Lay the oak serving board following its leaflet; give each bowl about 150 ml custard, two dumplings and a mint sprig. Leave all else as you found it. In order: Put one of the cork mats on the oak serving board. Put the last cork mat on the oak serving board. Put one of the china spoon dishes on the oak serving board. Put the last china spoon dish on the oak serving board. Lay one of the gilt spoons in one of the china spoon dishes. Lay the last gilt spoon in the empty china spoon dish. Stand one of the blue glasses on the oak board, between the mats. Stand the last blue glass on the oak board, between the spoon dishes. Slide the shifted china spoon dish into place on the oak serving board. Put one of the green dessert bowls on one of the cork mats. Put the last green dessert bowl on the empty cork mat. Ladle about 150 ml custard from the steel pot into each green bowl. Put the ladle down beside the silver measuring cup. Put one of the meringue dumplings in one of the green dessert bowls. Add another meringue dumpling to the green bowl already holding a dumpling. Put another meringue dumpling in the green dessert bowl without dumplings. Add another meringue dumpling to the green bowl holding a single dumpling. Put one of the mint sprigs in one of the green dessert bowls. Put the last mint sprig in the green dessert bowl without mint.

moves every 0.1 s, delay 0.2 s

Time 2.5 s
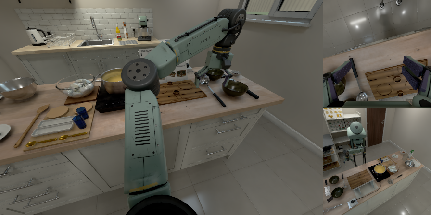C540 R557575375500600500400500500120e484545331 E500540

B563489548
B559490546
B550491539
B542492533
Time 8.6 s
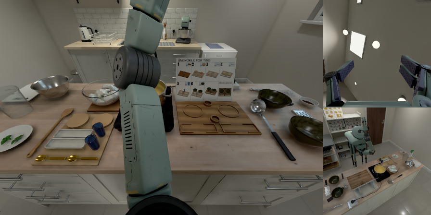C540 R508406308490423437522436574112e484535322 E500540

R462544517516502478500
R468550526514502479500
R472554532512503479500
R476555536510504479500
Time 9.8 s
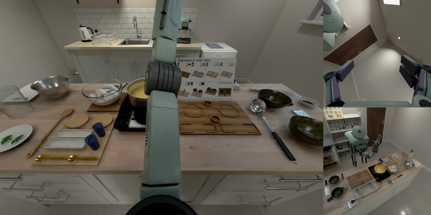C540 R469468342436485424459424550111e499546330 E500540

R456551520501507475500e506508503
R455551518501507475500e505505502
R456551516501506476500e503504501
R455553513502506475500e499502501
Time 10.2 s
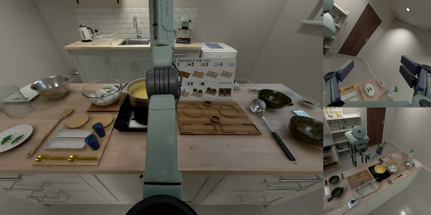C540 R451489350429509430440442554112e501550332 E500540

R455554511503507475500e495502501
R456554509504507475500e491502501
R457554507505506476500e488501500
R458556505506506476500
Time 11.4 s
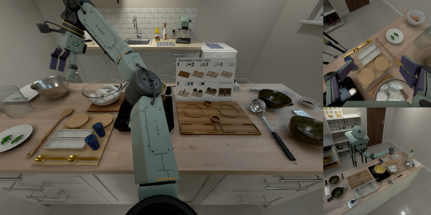C540 R404558358466586463424498564112e483554332 E500540

R481539501516501484500
R490521500509500491500
R498506500503500498500
R501500500
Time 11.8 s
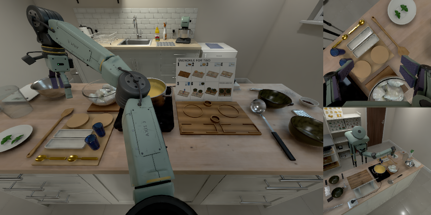C540 R397574358486597481424502565112e476555331 E500540

hold
R497504500502500499500
R492515501508499494500
R489521501511499491500
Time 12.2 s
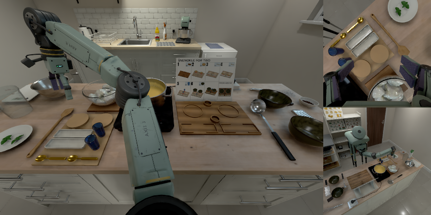C540 R396574358486598482424501565111e476555331 E500540

R491517500509499493500
R495510500506499496500
R498505500504499498500
R498503500
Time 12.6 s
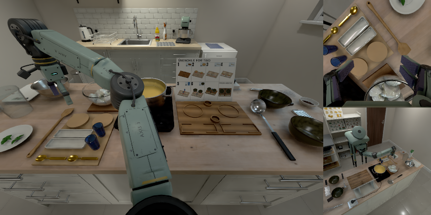C540 R393581359496600494423501564112e472555330 E500540

R499502500501500499500
R499502500501500499500
hold
R499501500501500500500
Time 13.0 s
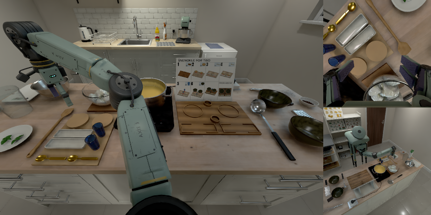C540 R392582358498600497423501564112e471555329 E500540

R499501500501500499500
R499502500501500499500
R499502500501500499500
hold
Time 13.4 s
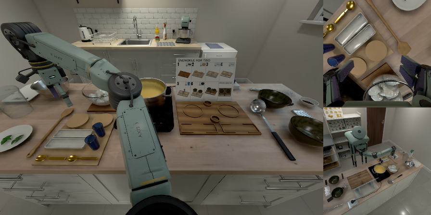C540 R392583358499600498423500564111e471555329 E500540

R499501500501499500500
R499501500
R500501500501500499500
R500501500
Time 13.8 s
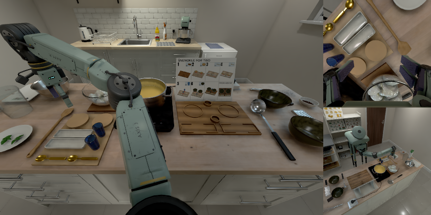C540 R392584358499600500422500563111e471555329 E500540

hold
hold
R501510500
R501521500
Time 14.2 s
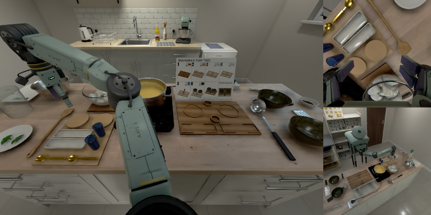C540 R392584358500600500423500563112e470555329 E500540

R502532500
R503537499e515513509
R503540498e515511508
R503539499e514512507
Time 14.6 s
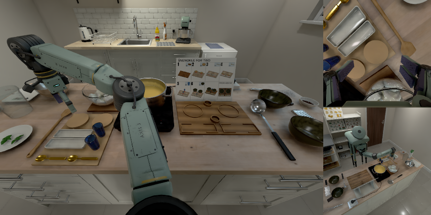C540 R392595358501600500423500563111e475560332 E500540

R502534499e509515506
R502527499e506513505
R501519499e505509503
R501513500
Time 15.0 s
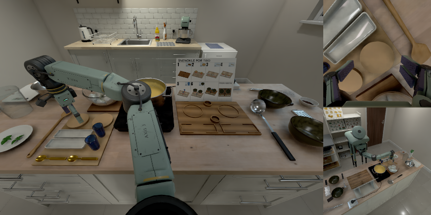C540 R393610358501600500423500563112e479565335 E500540

R500507500
R500504500
hold
hold
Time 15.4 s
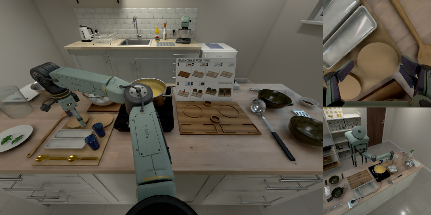C540 R393614358500600500423500563112e479567335 E500540

R500500500
hold
R500500500500500500468
hold
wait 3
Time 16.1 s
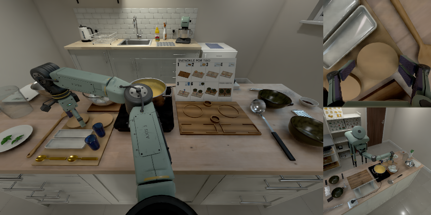C540 R393614358500600500423500563100e479567335 E500540

hold
hold
hold
R500499500
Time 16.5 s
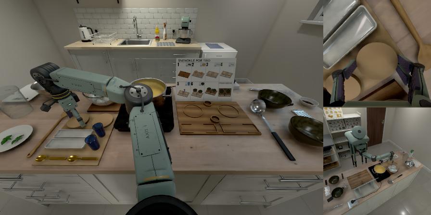C540 R393614358500600500423500563097e480567335 E500540

R501489500
R504476499
R516466495
R529465491
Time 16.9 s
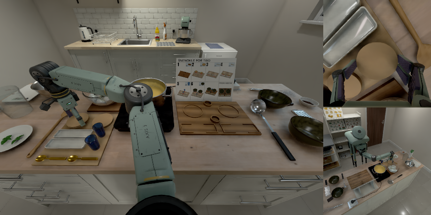C540 R394609357500600500423500563097e480565335 E500540

R541469489
R548475487
R553481486
R555485486
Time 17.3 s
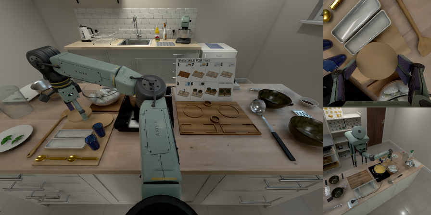C540 R409597353500600501423499563097e495558335 E500540

R557488486
R557491487
R557492488e556489483
R558493489e557488478
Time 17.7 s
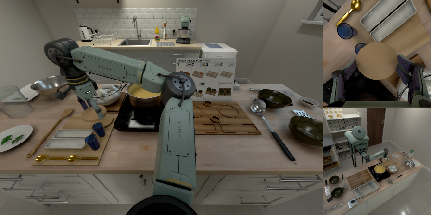C540 R431591347500600501423499563097e517557333 E500540

R558494489e554495477
R557496491
R558498493e551499471
R558499494e550495465
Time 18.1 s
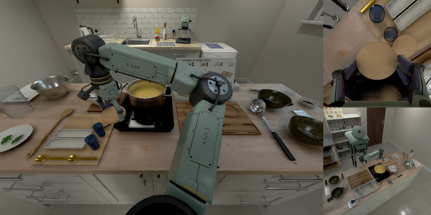C540 R455589343500600501423499563097e540554323 E500540

R559499495e547501465
R558500497e544502462
R558502500e540499458
R558502501e536501458
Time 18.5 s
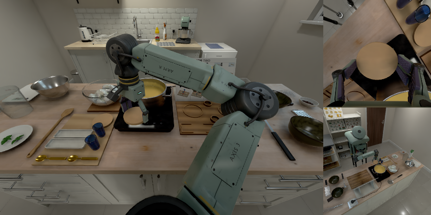C540 R479588341500600501423499563097e559554309 E500540

R558502503e532499456
R558504506e528502459
R557505508e522499461
R557506511e518500464
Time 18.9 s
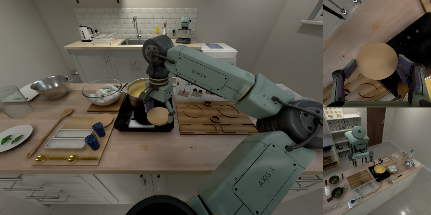C540 R503590342500600500423500563097e573555291 E500540

R556505513e514503471
R554506515e511506478
R555507517e507498478
R554507518e505498483
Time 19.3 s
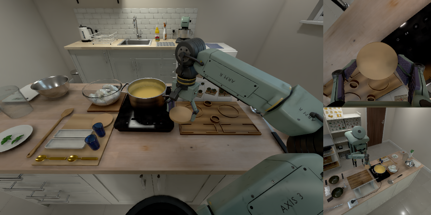C540 R526592347500600500423500563097e579556278 E500540

R554507520e504503491
R553508522
R552509523
R551508523
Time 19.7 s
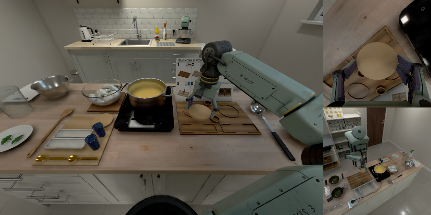C540 R549595355500600499423500563097e581557274 E500540

R551509524
R551509525
R550509526
R549510527
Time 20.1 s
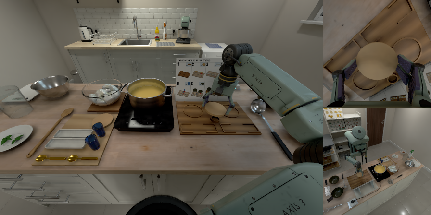C540 R570599364499600499423500563097e581561278 E500540

R544511524
R538510522
R528510517
R517510512
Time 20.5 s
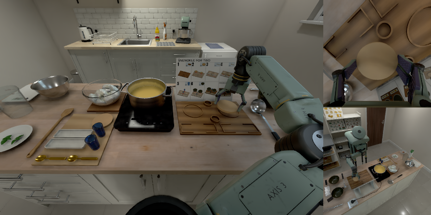C540 R589603374499600499423500563097e578564287 E500540

R508511506
R502511503
R499509501
R499506500
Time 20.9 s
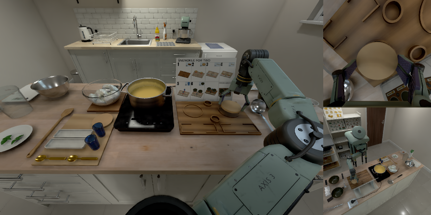C540 R594607377500600500423500563097e577566290 E500540

hold
hold
hold
R501504502502500499500
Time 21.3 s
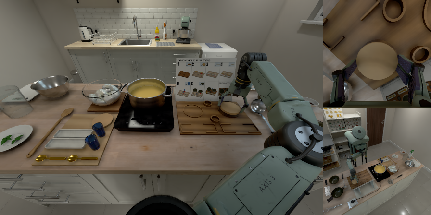C540 R594609376500600500423500563097e577567290 E500540

R501508503503500497500
R501509502503500498500
R499507501
R499504498
R498502497
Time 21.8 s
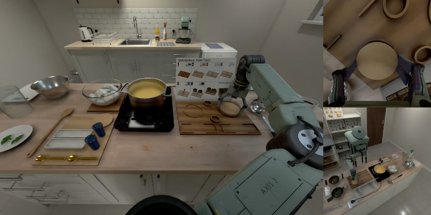C540 R594611377503600503423500563097e579568288 E500540

R499501498499500501500
R499502500498500502500
R500503501497500502500
R501504501498500501500
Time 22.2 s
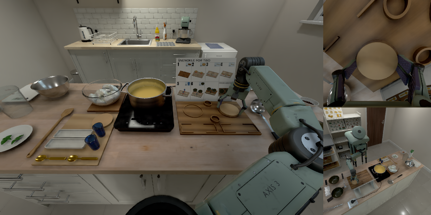C540 R594612377502600503423500563097e579569288 E500540

hold
hold
R500502501500500500513
hold
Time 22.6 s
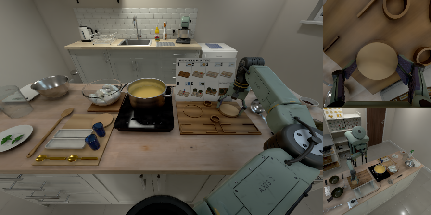C540 R594613377500600500423500563097e578569289 E500540

hold
hold
hold
hold
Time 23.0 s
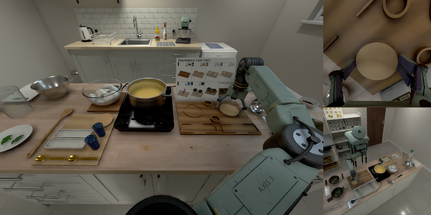C540 R594614377500600500423500563110e578569289 E500540

R500499500
R499493499
R495486497
R484482491
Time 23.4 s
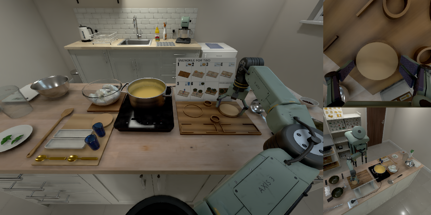C540 R594613377500600500423500563110e578569289 E500540

R472484484
R460485478
R452486474
R449488473
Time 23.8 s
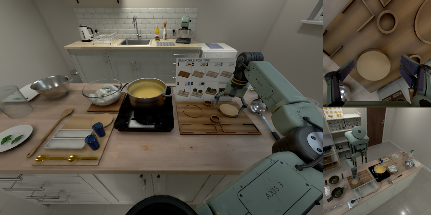C540 R583606371501600501423500563110e580565283 E500540

R448490473
R448490473
R447490473
R445490474
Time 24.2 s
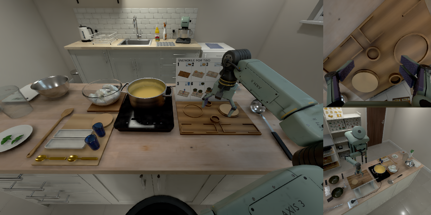C540 R562601360501600501423500563110e582562274 E500540

R445490476
R445491477
R445491478
R445491480
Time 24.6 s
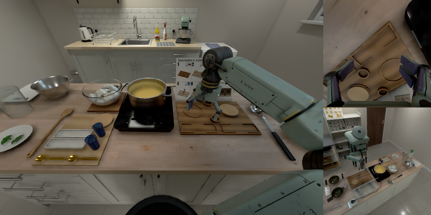C540 R540597350501600501423500564110e582558273 E500540

R443491482e489483514
R443492485e486481518
R442493487e483481523
R439494489e479482528
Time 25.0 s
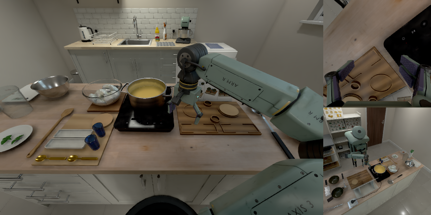C540 R517594343501600501423501564110e577551278 E500540

R441496492e478492536
R439497495e474499544
R440498499e470505549
R441499503e465505549
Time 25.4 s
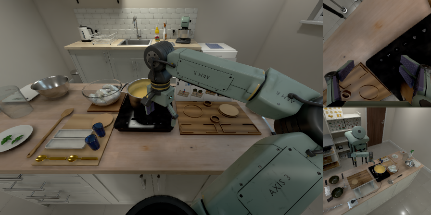C540 R492592339501600501423501563110e568546293 E500540

R440500506
R442502509e457502542
R443503512e454508541
R443504516e451506536
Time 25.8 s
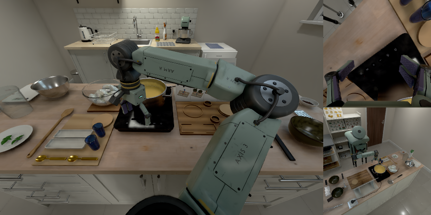C540 R468592342501600500423501564110e551547312 E500540

R444505518500500501500
R444505520
R445507522
R451508521
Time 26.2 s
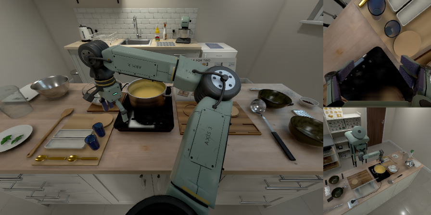C540 R445594348501600499423501564110e530548325 E500540

R459508519
R471507515
R481506511
R490505507
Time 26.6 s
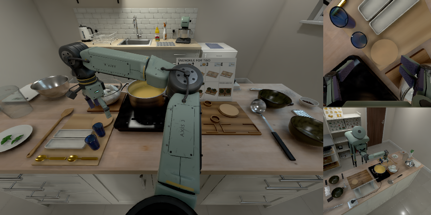C540 R427597356501600499423501563110e513550331 E500540

R495504503
R499503502
hold
hold
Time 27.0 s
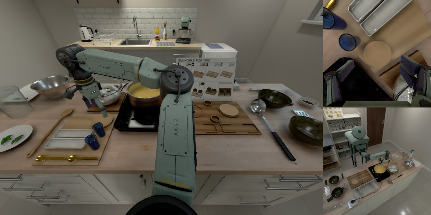C540 R424598357500600500423500563110e510551332 E500540

R500500500
R500502500
R500511500
R501521500
R501528500
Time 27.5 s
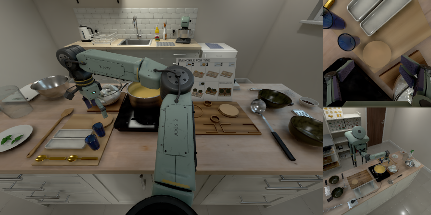C540 R424600358500600500423500563110e510552332 E500540

R501529500
R500523500
R500515500
R500509500
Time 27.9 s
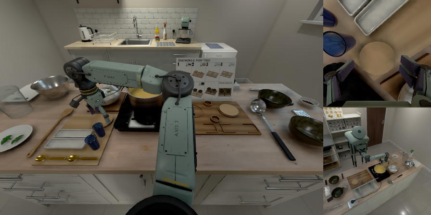C540 R425611357500600500423500564110e511556333 E500540

R500506500
hold
hold
hold
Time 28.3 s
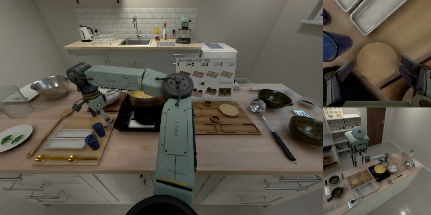C540 R425614358500600500423500564110e512558334 E500540

R500500500500500500469
hold
hold
hold
hold
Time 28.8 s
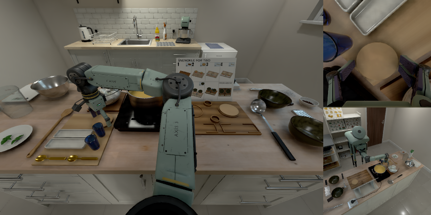C540 R425614358500600500423500564101e512558334 E500540

hold
hold
hold
R500494500
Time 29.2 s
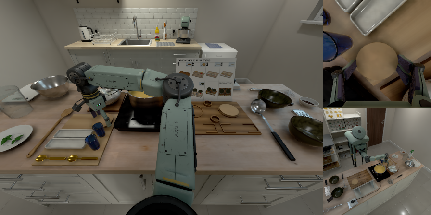C540 R425614358500600500423500564097e512558334 E500540

R500482499
R502467499
R506455498
R514450495
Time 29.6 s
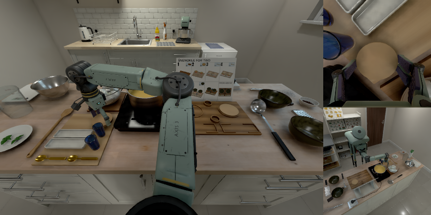C540 R425609357500600500423500563097e512555333 E500540

R523452492
R533461489
R543473485
R551485483
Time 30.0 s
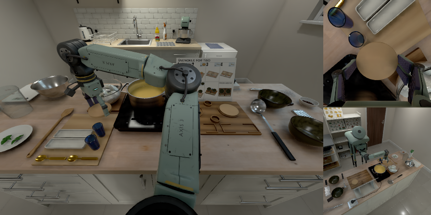C540 R432590355500600501423499564097e518546328 E500540

R555495483
R556501483
R555505484
R555506486
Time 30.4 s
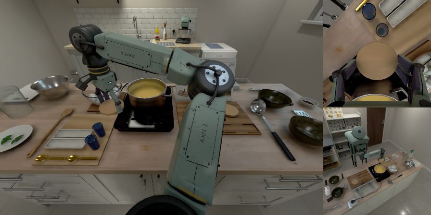C540 R452584348500600501423499563097e539546319 E500540

R556508487e547512471
R557509489e545514468
R556510492
R557511496e538518466
